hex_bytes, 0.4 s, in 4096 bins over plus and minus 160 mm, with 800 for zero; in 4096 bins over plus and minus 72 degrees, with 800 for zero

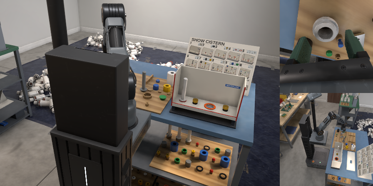R -160 622 1323, 0 100 -1, 98 0 21, 74. Base. Camera 701, 2 48 88, 100 -3 0

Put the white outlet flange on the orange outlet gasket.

7F38008638007FF80E36F800800800
